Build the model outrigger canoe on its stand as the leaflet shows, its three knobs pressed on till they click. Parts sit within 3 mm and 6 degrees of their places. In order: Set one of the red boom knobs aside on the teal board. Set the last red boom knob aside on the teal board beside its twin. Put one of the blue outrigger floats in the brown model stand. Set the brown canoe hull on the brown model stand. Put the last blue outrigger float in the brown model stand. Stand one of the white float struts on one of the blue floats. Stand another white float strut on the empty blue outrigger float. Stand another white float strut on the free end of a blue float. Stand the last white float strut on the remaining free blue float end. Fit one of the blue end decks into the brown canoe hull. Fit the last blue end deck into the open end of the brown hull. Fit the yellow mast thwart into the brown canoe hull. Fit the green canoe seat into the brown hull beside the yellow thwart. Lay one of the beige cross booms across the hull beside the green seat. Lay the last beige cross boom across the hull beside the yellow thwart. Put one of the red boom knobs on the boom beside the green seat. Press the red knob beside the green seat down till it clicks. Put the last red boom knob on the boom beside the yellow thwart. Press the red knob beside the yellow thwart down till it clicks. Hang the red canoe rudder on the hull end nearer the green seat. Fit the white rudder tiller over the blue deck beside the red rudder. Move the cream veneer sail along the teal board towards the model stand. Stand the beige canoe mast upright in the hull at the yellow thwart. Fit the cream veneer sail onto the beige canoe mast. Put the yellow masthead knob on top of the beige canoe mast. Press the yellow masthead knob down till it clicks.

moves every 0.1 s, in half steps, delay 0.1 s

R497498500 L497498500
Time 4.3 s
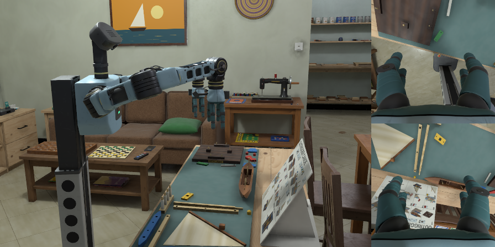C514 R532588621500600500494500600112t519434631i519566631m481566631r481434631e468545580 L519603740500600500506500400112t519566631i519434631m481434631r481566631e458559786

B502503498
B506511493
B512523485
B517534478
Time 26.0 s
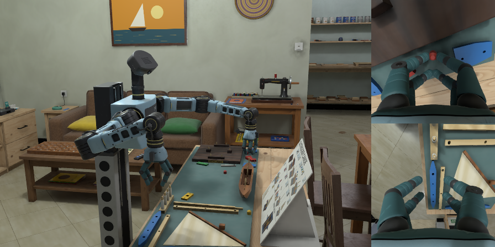C514 R474635584500600500598500479039t519473631i519528631m481527631r481472631e407607610 L593668770500600500557500582010t519513630i519486630m481494627r481506627e526605807

L480440478
L457446450
L432462416e499478506
L408480389
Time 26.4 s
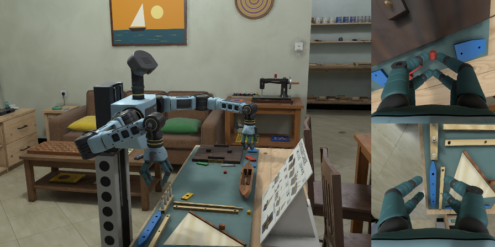C514 R474634584500600500598500479039t519473631i519528631m481527631r481472631e407607610 L590659766500600500557500582010t519513630i519486630m481494627r481506627e526601808

L395490374
L390494368
L389496366498500501500
L388496365
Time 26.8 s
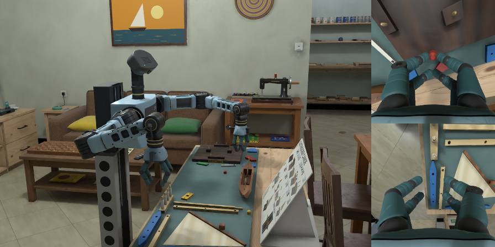C514 R474635584500600500598500479039t519473631i519528631m481527631r481472631e407607610 L574656747500600501557499582010t519513630i519486630m481494627r481506627e526599807

L386496366
L388496365
L389494366
L391498369
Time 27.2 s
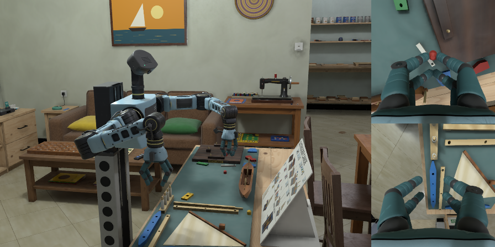C514 R474635584500600500598500479039t519473631i519528631m481527631r481472631e407607610 L556656725501600501557499582010t519513630i519486630m481494627r481506627e528599797

L398502377
L412518398e496506413
L436540428e494510433
L462552456e494520461
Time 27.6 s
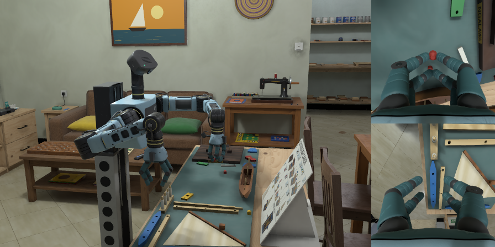C514 R474635584500600500598500479039t519473631i519528631m481527631r481472631e407607610 L539656705500600501557499582010t519513630i519486630m481494627r481506627e528599781

L482548481
L492534493
hold
hold
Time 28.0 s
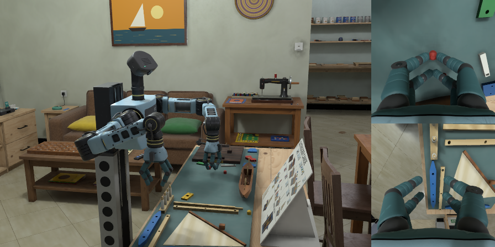C514 R474635584500600500598500479039t519473631i519528631m481527631r481472631e408608610 L534664699500600500557500582010t519513630i519486630m481494627r481506627e527602776

hold
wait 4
L500500503
L500504503499500498500i501515494
L500508503i501515494
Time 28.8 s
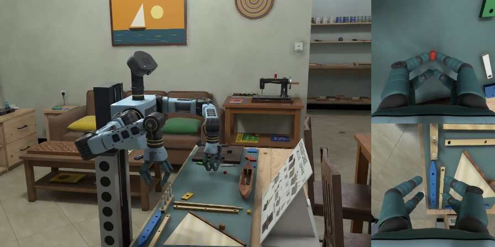C514 R474635584500600500598500479039t519473631i519528631m481527631r481472631e408608610 L534665699500600500557500582010t519513630i519486630m481494627r481506627e527603776

L498512504497500500500i501515494
L498512504i501515494
L498512504497500500500i501515494
L500510503t500491497i501515494
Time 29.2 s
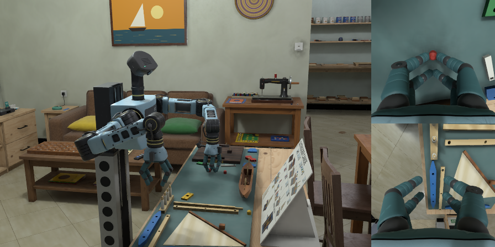C514 R474635584500600500598500479039t519473631i519528631m481527631r481472631e408608610 L534667700500600499557501582010t519513630i519486630m481494627r481506627e528604776

Li501515494
Li502515494
Li502515494
Li502515494
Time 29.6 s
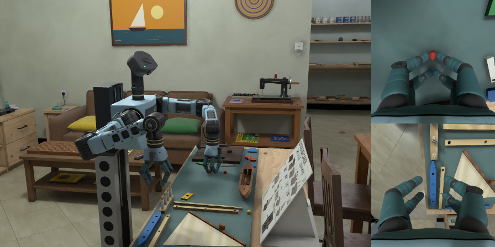C514 R474635584500600500598500479039t519473631i519528631m481527631r481472631e408608610 L535668700500600498557501582010t519513630i519486630m481494627r481506627e528604777

Li502515494
Lt500493497i501512495m500504498r500495498
Lt500498499i500504498m500502499r500498499
Lt500501500i500499500m500499500r500501500
Lt500503500i500497500m500497500r500503500
Lt500505500i500495500m500495500r500505500
Lt500507500i500493500m500491502r500509502
Li500496501m500490503r500510503
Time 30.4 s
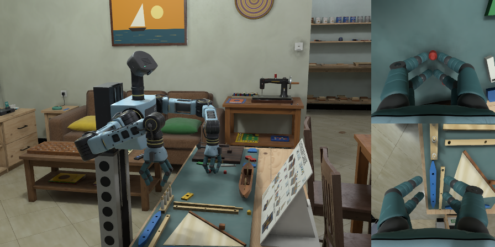C514 R474635584500600500598500479039t519473631i519528631m481527631r481472631e408608610 L535668700500600498557501582017t519516630i519483631m481491627r481508628e528604777

Lm500492503r500509503
Lt500501501m500494502r500506502
Lr500504501
hold
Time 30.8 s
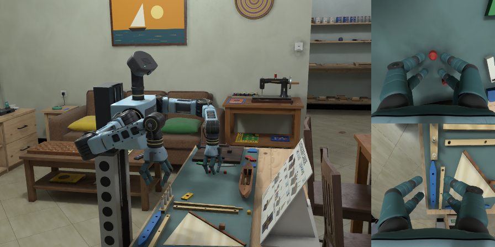C514 R474635584500600500598500479039t519473631i519528631m481527631r481472631e408608610 L535668700500600498557501582026t519521631i519479631m481482630r481518631e528604777

hold
R493516482e494490502 L499470508500502500500r500501500
R488534460e490484503 L502442522500504500500
R483556434e496486501 L510432564500514500500
R480570418500502500500 L517442607500524500500
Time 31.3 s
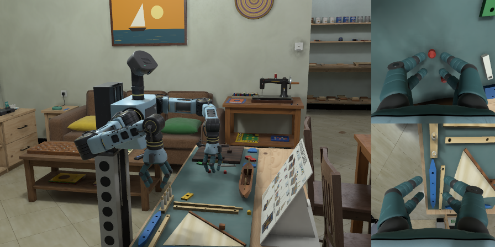C514 R474637582500600500598500479039t519473631i519528631m481527631r481472631e407607610 L535664701500600498558501582026t519521631i519479632m481480631r481520631e528602778

R480572415 L526454644500534500500
R480568421 L529460659500542500500
R484560436 L528462665502548499500
R485552450 L527462666503552500500
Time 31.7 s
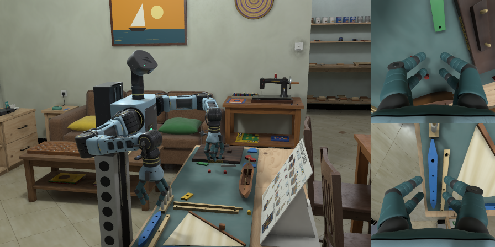C514 R471648568500600502597500478039t519473631i519528631m481527631r481472631e408605610 L539656720501600497570502571026t519521631i519479632m481480631r481521631e528598797

R489540470 L527462666503556500500
R494528487 L530462667503558500500
R497516497497500500500 L530462667503560500500
L528462668504560499500
